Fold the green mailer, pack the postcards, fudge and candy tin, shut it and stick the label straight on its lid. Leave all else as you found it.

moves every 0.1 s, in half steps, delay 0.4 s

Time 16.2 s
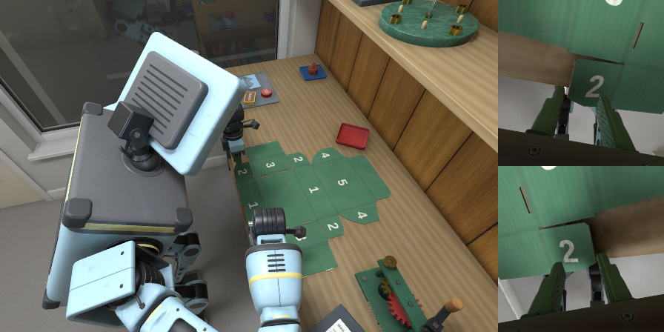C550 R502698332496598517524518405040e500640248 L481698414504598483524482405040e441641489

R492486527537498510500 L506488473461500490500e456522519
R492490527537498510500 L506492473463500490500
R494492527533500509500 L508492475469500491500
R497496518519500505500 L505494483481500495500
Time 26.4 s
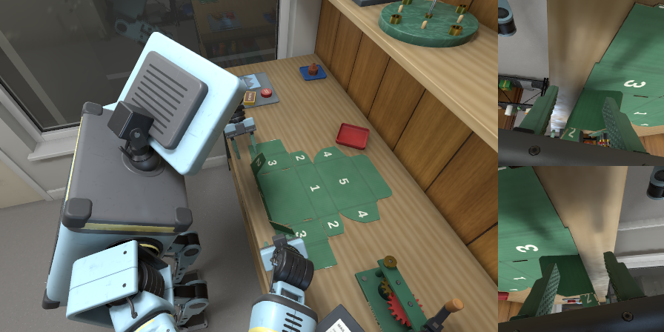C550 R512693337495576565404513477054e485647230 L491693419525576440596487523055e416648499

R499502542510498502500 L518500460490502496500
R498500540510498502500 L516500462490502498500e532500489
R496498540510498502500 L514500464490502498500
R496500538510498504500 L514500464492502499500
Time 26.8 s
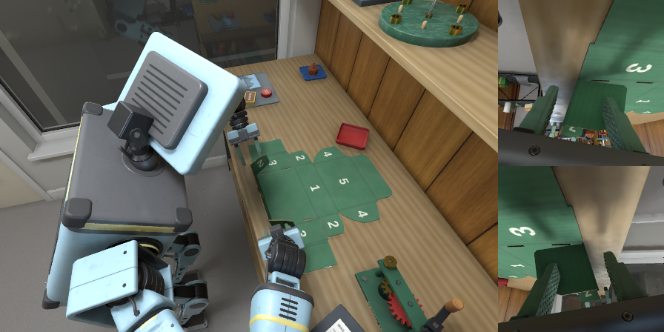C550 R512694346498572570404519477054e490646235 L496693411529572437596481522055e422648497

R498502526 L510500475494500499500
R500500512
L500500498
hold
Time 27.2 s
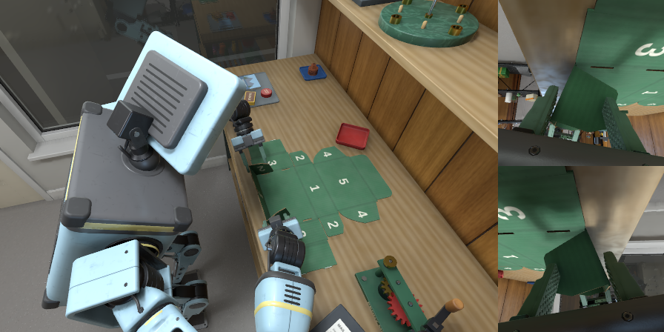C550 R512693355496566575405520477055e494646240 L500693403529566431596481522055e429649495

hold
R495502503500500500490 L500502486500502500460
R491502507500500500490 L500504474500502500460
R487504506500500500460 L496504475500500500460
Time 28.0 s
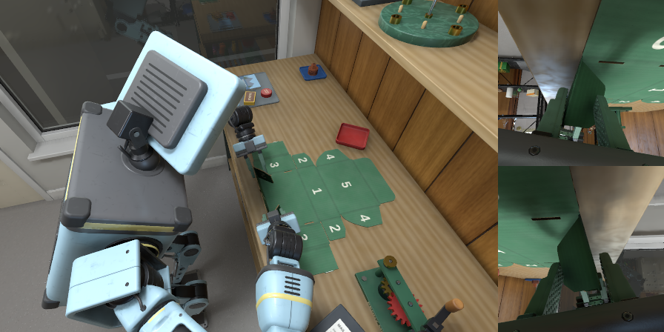C550 R510694359495565576404519478045e497647243 L501694397529564429596481522026e434650493

L502502500499502506500
hold
hold
hold
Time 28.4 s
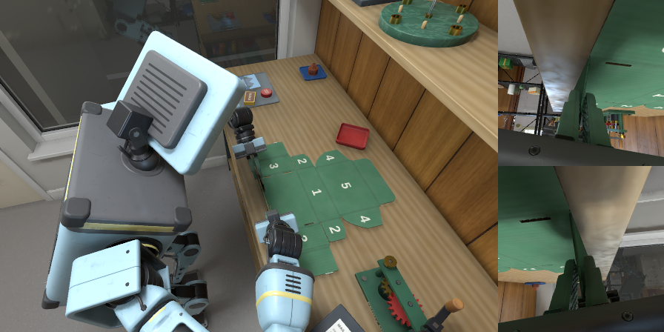C550 R509694359491565576403511479010e497647243 L500694395525565428597488523006e435650493

R504500488498498500540 L507500495500502500540
R510498475498498500540 L511500492500504500540
R512492465498498498540 L507494507502502498539
R512488461497500495500 L498488528505500497500
R510486461497500493500 L493484541505500497500e470486513
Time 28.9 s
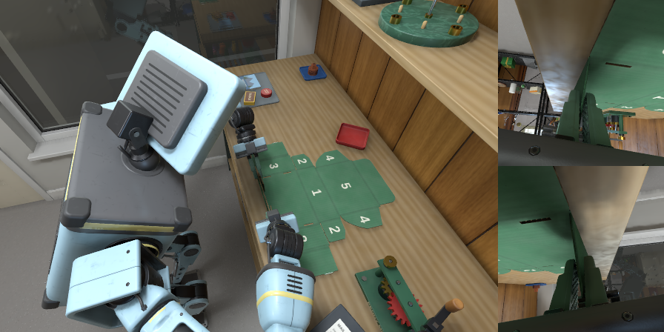C550 R509694359491565576403510479009e498647243 L500694395524565428597490523006e436650492

R511484459497500495500 L491484543507500497500
R507484455494500497500 L487482544506500499500
R502480450492502497500 L481480546506498501500
R502480450492504501500 L480480547508496503500
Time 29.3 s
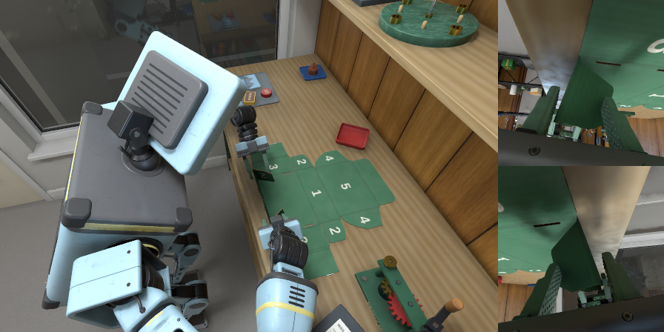C550 R511693353492566575403512479055e493647239 L501693397524566429597488521055e435650493

R508480451491510505500e472488475 L486480548507490509500
R527482458487524516500e485482490 L509480548505476521500e485494506
R546482469483540528500e500488500 L529482547505462531500e507476497
R558484477480548533500e519478519 L541484545504452537500e522466489
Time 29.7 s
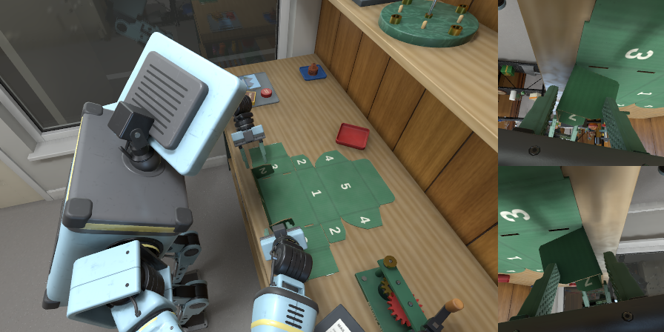C550 R512689343494569572403514479055e487647232 L498689407525569432597486521055e427647496

R561486483479552533500e528466527 L548484540506448537500e531462485
R562490494477554529500 L553492533508446538500
R564494502477554527500 L559496526508444536500
R567500511476556526500 L566500517511444532500
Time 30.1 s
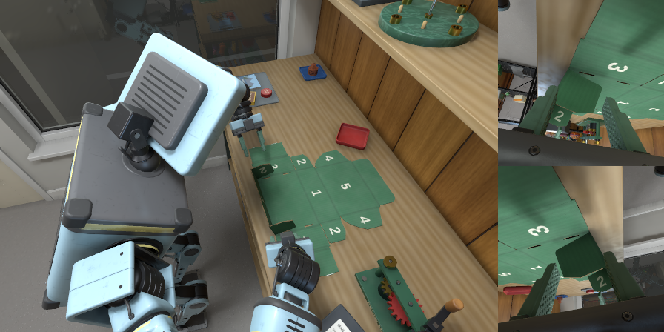C550 R517685334498575566400501496055e483645229 L499685417525575439593499537055e423645497

R568504517474556524500 L569504511513444530500
R567506523474556522500e548456579 L570506507515444531500
R567504525474558520500 L570506507515444531500
R567506525473558520500 L570506505515444531500
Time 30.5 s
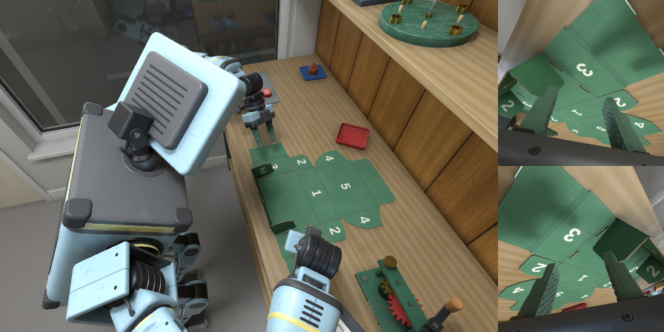C550 R531683332503585553408482536055e490638237 L510682424525585454568519571055e432637493

R565506525472556522500 L568506505515444531500e578474419
R563506524474554522500 L568506505515444531500e579484409
R557504521477552519500 L564504504514448529500e572494406
R536504514484534512500 L540504502509466518500e547500435
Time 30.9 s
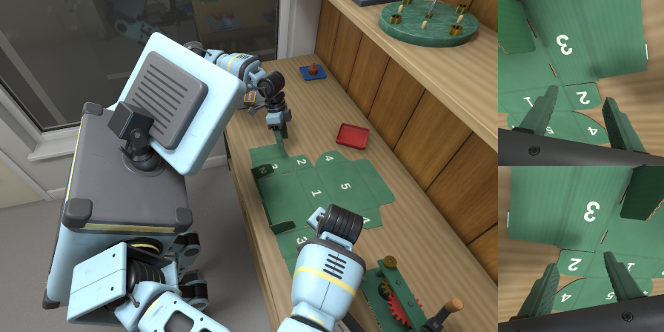C550 R546684336506594533435478573055e501629254 L526683427519594473529521594055e449630481

R513502506 Le518504477
hold
hold
R502524500500500498485 L501524496500500500485
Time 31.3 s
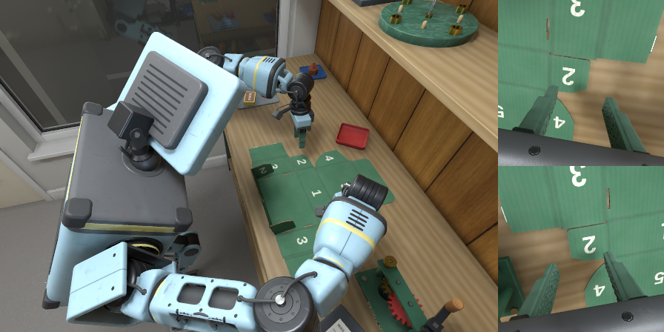C550 R559685341499599512473488596055e509626277 L540684428504599488484512598055e466626462

R504550501 L499548494
R502562500500498500500 L497560493
R502556502 L497556495500498498500
R500550502 L497550495
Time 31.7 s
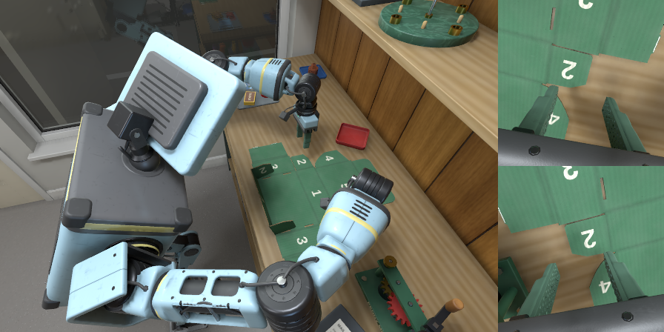C550 R560685342498600509479490597055e510626280 L542684428502600491479510597055e468627459

R500544502 L498544498
R502534500 L500534498
R500526500 L500526500
L500514500
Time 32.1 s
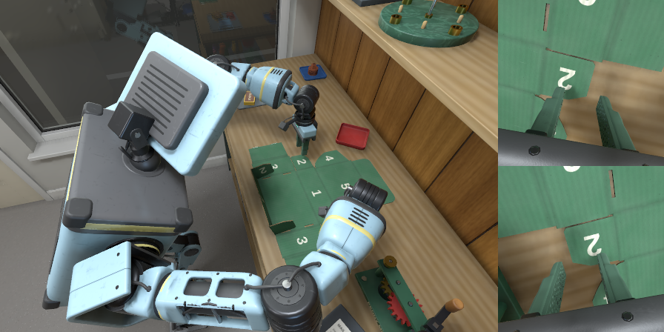C550 R561696342498600509478490597040e511631280 L541696426502600491478509597040e469632460

R500504500
hold
hold
R499504508 L503504492
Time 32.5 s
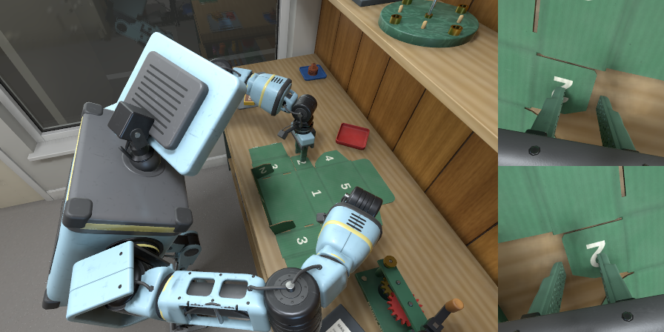C550 R561704343498600509478490597040e512635280 L541703426502600491478510597040e470635461

R497502516 L505502483
R495502519 L507502479
R497502516 L505502485
R498502512 L504502490
R498500512 L504500490
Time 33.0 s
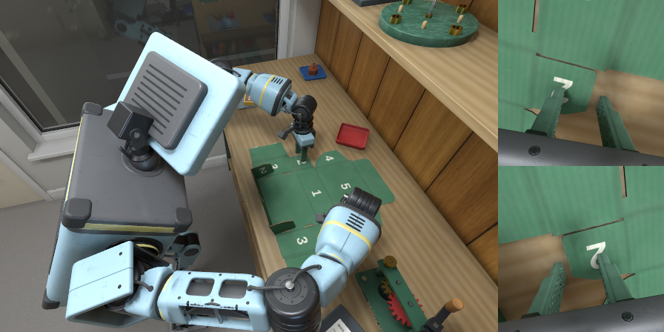C550 R561704343498600509478491597040e512635281 L541703426502600491478509597040e470635460

R498494510 L504494490
R496486510 L504486490
R496476512504498501500 L502476488
R495472515 L502470486
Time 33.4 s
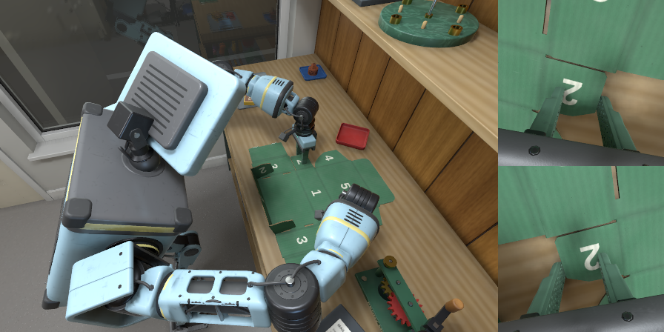C550 R561704345498600508478492597041e513635283 L542703424502600492478508597041e471635459

R495470517 L503470482
R495470521 L503470478
R492472525 L504472474e506484485
R492476523 L504476476e506484485
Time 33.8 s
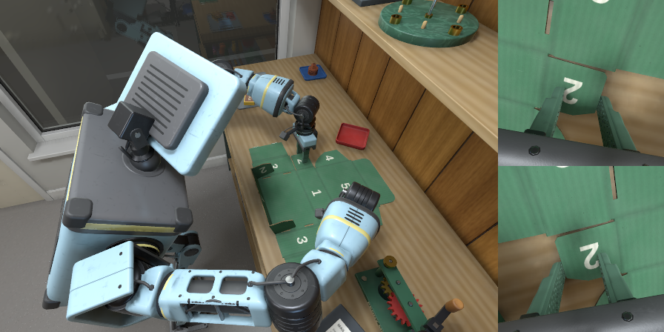C550 R561702345498600508478492597041e512634283 L542701423502600492478508597041e471634459

R496488510 L502488490
R501502492506500503500 L497502508494500499500
R506520477512500504500 L494520523488500498500
R507532469518500503500 L493532531482500497500
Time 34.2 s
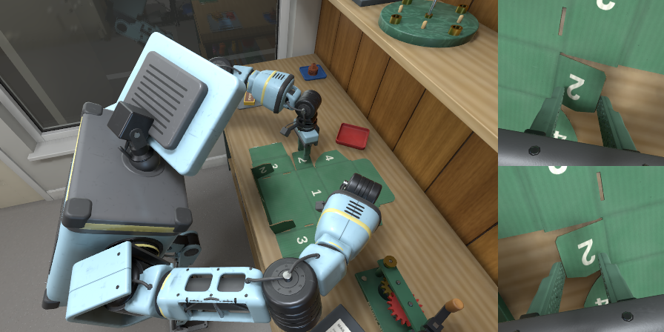C550 R560696347498600508478492597041e512631284 L543694421502600492477508597041e471631457

R505538481520500503500 L497538522480500497500
R502532498519500505500 L499534504481500495500
R495516517527500506500e500524478 L505518485473500494500
R493498529535500508500 L507498471465500492500
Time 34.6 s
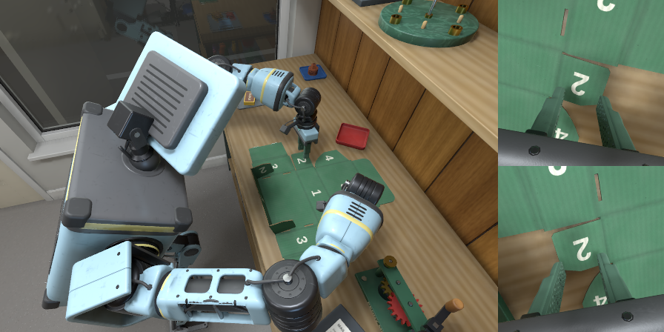C550 R560696346497599512478488597040e512632282 L542694422503599488478512597040e470631459

R493488529537500508500 L507488471463500490500
R494488525537498510500 L506488475463500490500
R494490525537498508500 L506492475465500492500
R494494527533500507500 L506494473467500493500
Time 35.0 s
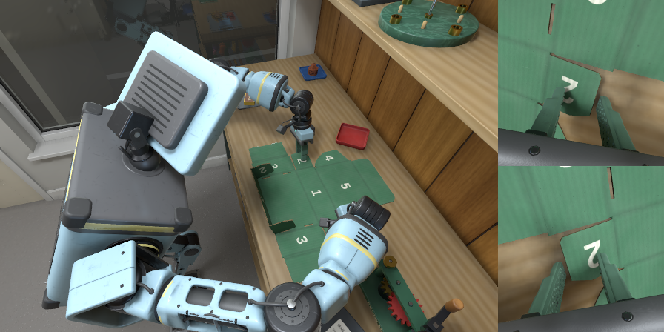C550 R561702345494596528479471593040e512638274 L542701424506596472479529593040e467638466

R495496517519500505500 L505496483481500495500
hold
hold
hold
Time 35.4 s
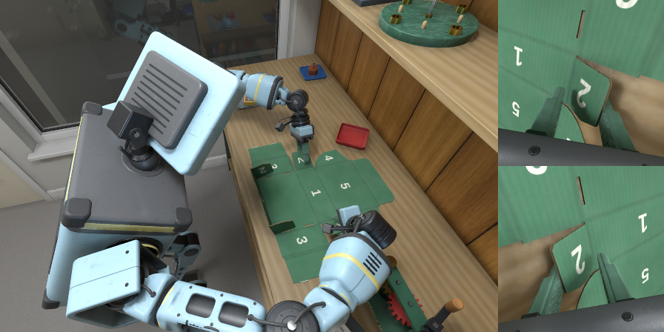C550 R559700351488584553481446582040e511645269 L543698418512584447481554582040e464645471

R500500500500500500460 L500500500500500500460
hold
R500500500
hold
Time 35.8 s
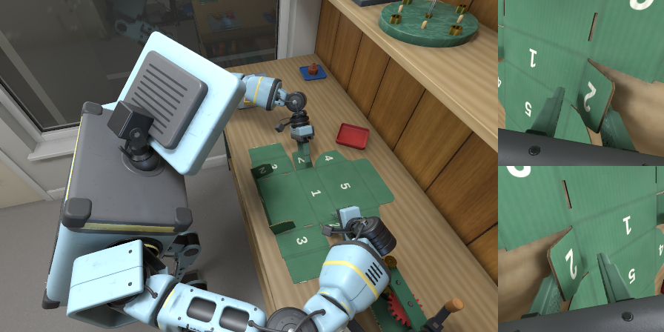C550 R559699353486579560482438577040e511648268 L544698416514579440483561577040e463648472

hold
L500500500
R492496511506494489500 L490494513500504488500
R479486531515480470500 L470486534501514468500
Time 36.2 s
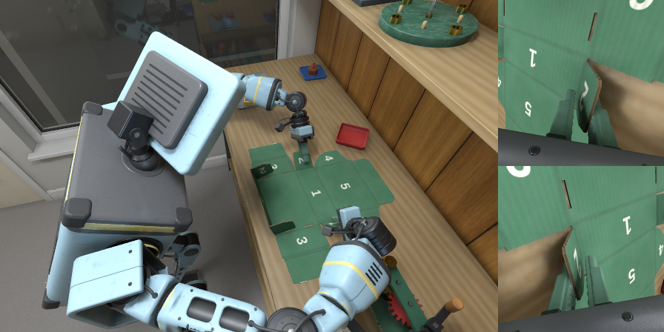C550 R559699353486579560482438577006e511648268 L544698416514579440483561577009e463648472

R466482533518462460500 L455482539501530456500
R465484515515448460500 L455486525505548458500
R473494494510440461500 L464494510510558461500
R477500482509438459500e494512487 L471500505512562461500e488512510
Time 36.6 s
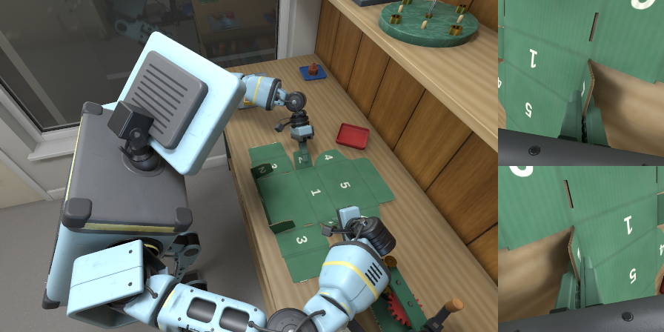C550 R558699354487578561480438575002e510648267 L543698416516578440485562577002e461648474

R481504479509440457500 L474504508513562459500e491512507
R485506479509442455500 L478508511513560456500
R491508478508442453500 L482510513515558454500
R495508481508442451500 L488510512515556454500
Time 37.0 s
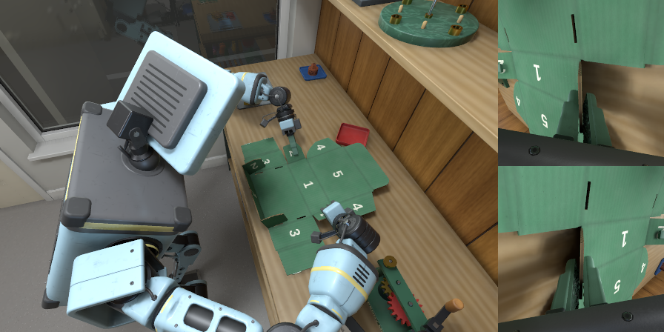C550 R552695358490573568442440555008e508651262 L535694421524573436524560576009e450651484

R495508493512442451500 L491510505514556454500
R499506496512446453500 L495508503514554454500
R500504498512448451500 L498506502514552452500
R498502498510450449500 L498504500514552452500
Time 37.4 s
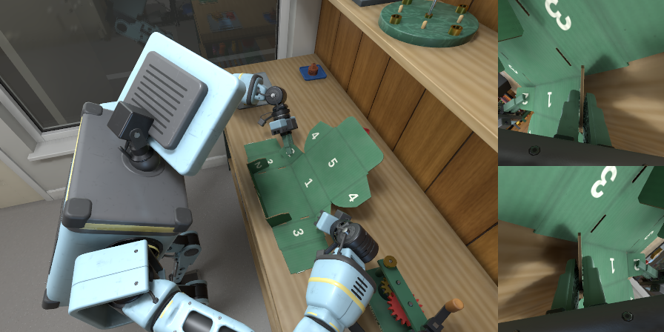C550 R549696355487569571411460522003e506655258 L531694423522569431568540562003e446655487

R498500500510452449500 L498502498516550452500
R498498502510452451500e501502504 L499498496516546452500e505502497
R497496504512452451500 L499498494514546452500
R495494505514452450500 L497496493512548451500
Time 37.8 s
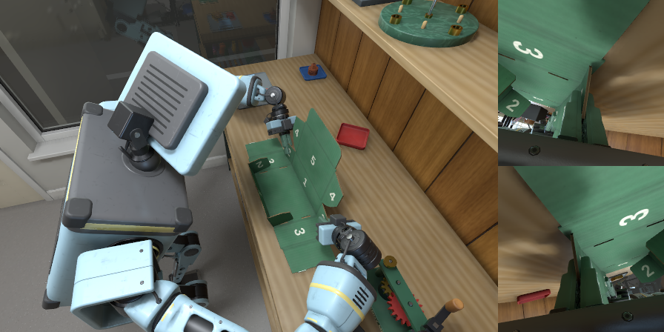C550 R548697354482566573402493482002e506660257 L530696424519566428595506531002e445660487

R491496505514456450500 L493498493510546451500
R486500502513462445500 L489500492514540448500
R482502501513464441500 L485502492519536444500
R480502501511464441500 L482504489519536444500
